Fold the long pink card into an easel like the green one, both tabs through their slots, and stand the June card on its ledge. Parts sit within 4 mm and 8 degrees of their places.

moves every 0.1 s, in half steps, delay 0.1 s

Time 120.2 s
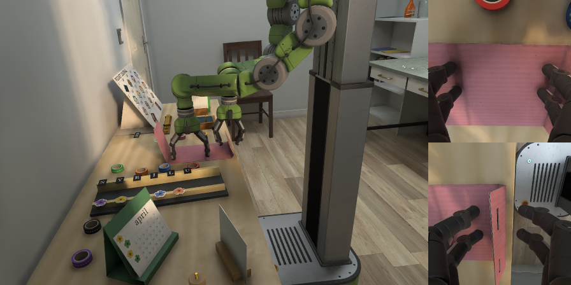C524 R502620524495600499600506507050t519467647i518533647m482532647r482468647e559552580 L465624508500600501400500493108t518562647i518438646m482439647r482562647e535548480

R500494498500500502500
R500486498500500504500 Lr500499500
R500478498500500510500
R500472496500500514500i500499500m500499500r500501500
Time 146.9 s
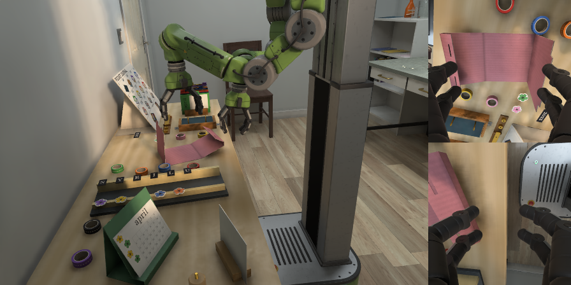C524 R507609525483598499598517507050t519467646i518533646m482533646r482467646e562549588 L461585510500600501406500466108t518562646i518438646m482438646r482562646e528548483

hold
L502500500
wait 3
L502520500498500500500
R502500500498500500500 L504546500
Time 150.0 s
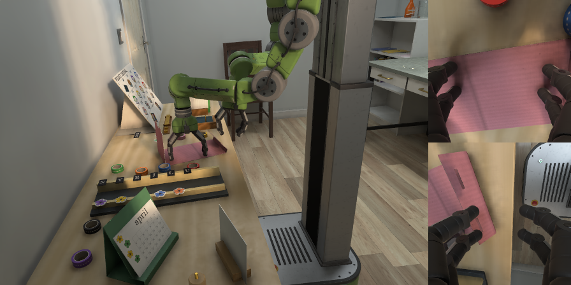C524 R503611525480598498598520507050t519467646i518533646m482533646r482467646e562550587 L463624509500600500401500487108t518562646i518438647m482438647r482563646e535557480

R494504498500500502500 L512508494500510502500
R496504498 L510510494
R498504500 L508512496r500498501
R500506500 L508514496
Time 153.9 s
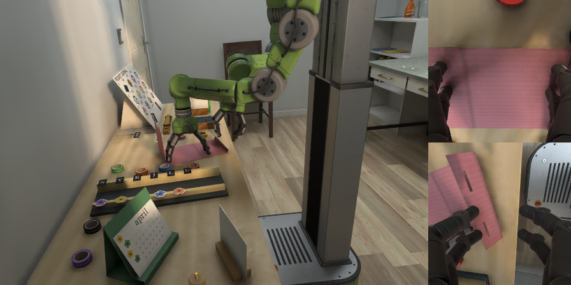C524 R501612525480598498598521507050t519467646i518533646m482533646r482467646e562551586 L463624509500600500405500469126t519574646i518425646m482426646r482574646e534556480

L508504496500516500500
L510504494498516500500
L512504494498516500500r500499500
L512504494500518500500i500502501r500498501
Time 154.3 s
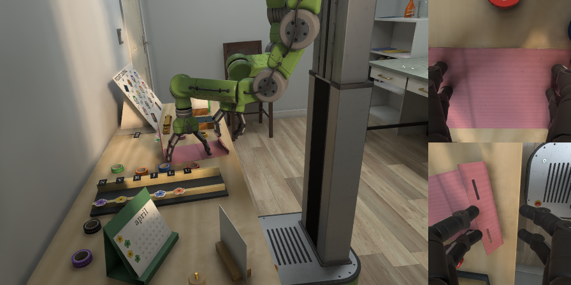C524 R501612525480598498598521507050t519467646i518533646m482533646r482467646e562551586 L464624508500600500402500479126t519574646i518426646m482426646r482575646e536557480

L512504494500518500500m500501501
L512504494500516500500
L512504494500512500500
L510504494500510500500t500499501
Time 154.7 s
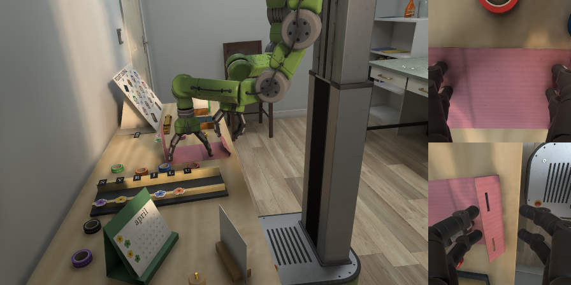C524 R501612525480598498598521507050t519467646i518533646m482533646r482467646e562551586 L465624507500600500401500490126t519574646i518426647m482426647r482575646e537557479

L508504496500508500500m500501500
L508504496r500498501
hold
hold
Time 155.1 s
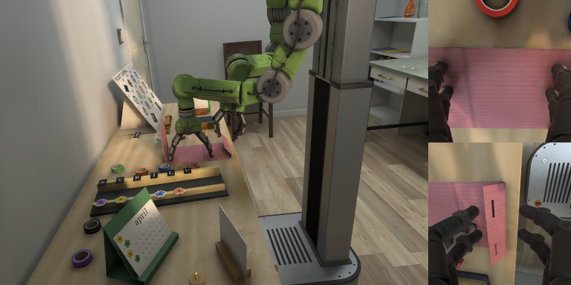C524 R501612525480598498598521507050t519467646i518533646m482533646r482467646e562551586 L466624507500600500400500493126t519574647i518426647m482426647r482575646e538557479

Lt499499500
Lr500497501
R502500500500500504500 L504506498
R504504500498500512500 L504508498
R506508500498500524500 L504512498498500500500t500498501m500499500
R508512500498500534500 L506514498m500500501
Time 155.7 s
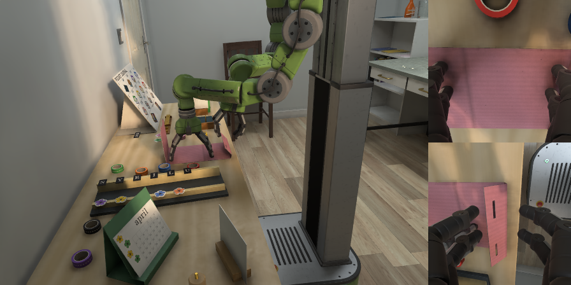C524 R501613525476597498597524507050t519467646i518533646m482533646r482467646e562550587 L466624507500600500400500493126t518574647i518426647m482426646r482574647e538557479

R508514502498500534500 L506516498500500500500m500501501
R506514500496498528500
R504512500496498520500 Lm500502500
R502512500 Lt501499500i500503501
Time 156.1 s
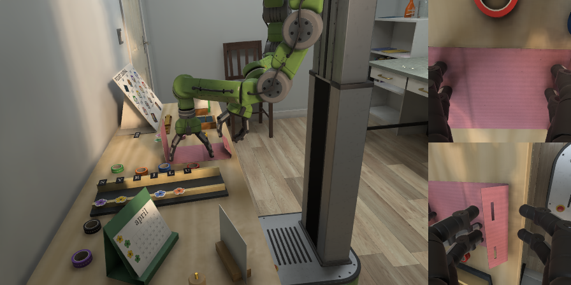C524 R502615525454589496588546507050t519467646i518533646m482533646r482467646e561550598 L466624507499600500400499493126t518574647i518425646m482425647r482574647e538557479

R498512500500500498500
R496512500502500492500
R494510498502500486500 Lm500503501
R494510498502500478500 Li500504502
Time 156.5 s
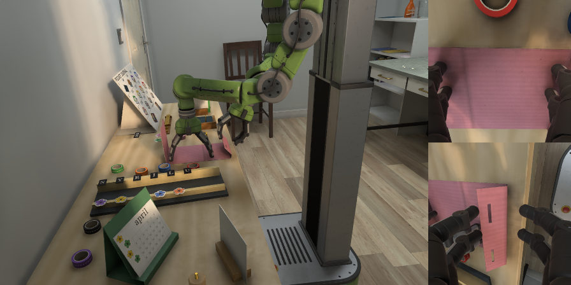C524 R502618525454589496588547507051t519467646i518533646m482533646r482467646e561550597 L466624507499600500400499493126t519574647i518425646m482425646r482574647e538557479

R492510498502500474500 Lr500499500
R494510498502500474500t500501500 Lm500503502
R496510500502500476500t500503500i500496500m500496500r500504500
R498510500504500476500t500507499i500490498m500490498r500510498 Li500505502
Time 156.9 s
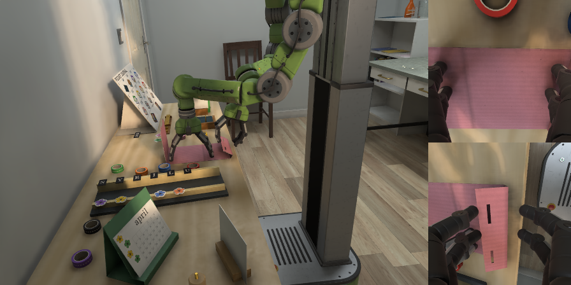C524 R501620525469595497595532507051t519466646i518533646m482533646r482466646e563551590 L466624507500600500400500493126t519574646i518425646m482425646r482574646e538557479

R498510500504500474500t500511498i500485497m500485497r500516497 Lm500504502
R498512500504500472500t500508499i500490498m500490498r500513498
R498510500502502474500t500506499 Lr500499501
R500510500502500478500t500502500i500501501m500501501r500504500 Li500505502
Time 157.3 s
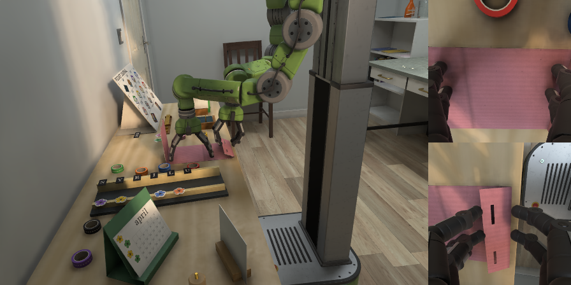C524 R500622525488599499599512508032t519473645i518520644m482520644r482473645e560553581 L466624507500600500400500493126t519574646i518425646m482425646r482574646e538557479

R502506502502500488500t500501500i500503501m500503501r500502500
R506500502502500500500t500500501i500505502m500505502r500501501 Lt500499501i500506502
R506492500500500512500r500501500 Lm500505502
R506488500498500518500t500500501i500504501m500504501r500501500
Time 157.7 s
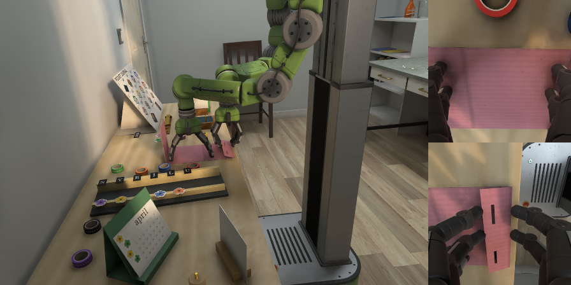C524 R500622525493600499599507508036t519471646i518523646m482523646r482471646e559553580 L466624507500600500400500493126t519574647i518425646m482425647r482574647e538557479

R508484502498500518500r500501500
R510482502500500516500i500502500m500502500 Lm500505501
R510478500500500514500t500500499i500502500m500502500
R506474500498500512500t500502499i500499500m500499500r500502500 Lt500498500r500498501
